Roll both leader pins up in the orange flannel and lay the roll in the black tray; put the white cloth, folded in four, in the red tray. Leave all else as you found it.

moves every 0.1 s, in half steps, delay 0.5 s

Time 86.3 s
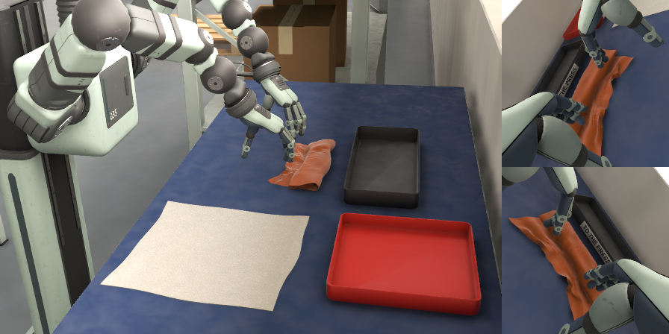C526 R506645552495600506600505502078t512493604i518585606m504581606r489586602e439564505 L513645584491600497425495565075t512507604i518414605m504425606r489414602e464552647

L505498497499500498500
hold
hold
R498500501
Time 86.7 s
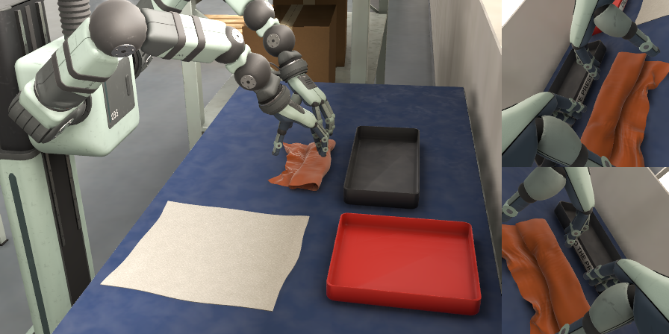C526 R522643550495600505599504513080t512493604i518585606m504585605r489586602e445567509 L529643576493600498425496566080t512507604i518414605m503415605r489414602e470557639

hold
R499500503
hold
R497500502
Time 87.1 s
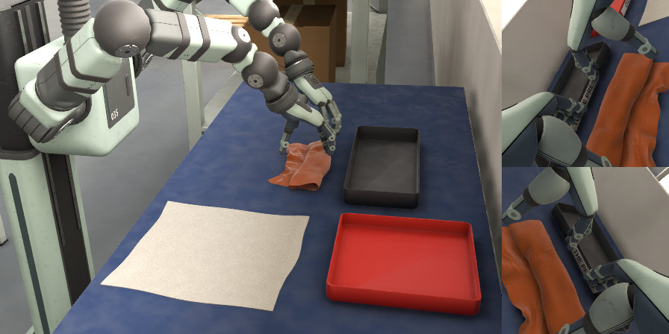C526 R523642549495600505599504513080t512493604i518585606m504585605r489586602e445567509 L529642576494600498425497566080t512507604i518414605m504415605r489414602e471557638

hold
hold
R499500498500498500500
R498500497502488499500 L501500504500508500500
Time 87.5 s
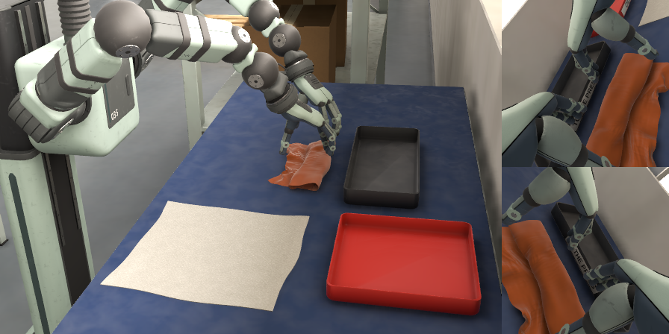C526 R523643550495600505599504513080t512493604i518585606m504585605r489586602e446567509 L529642576494600498425497566080t512507604i518414605m504415605r489414602e471557638

R496500493501480497500 L501500509499518498500
R495500489501472497500e495518472 L502502511499526498500
R497500488502468499500 L503502512497530499500
R495502486502466499500 L503502512497530499500
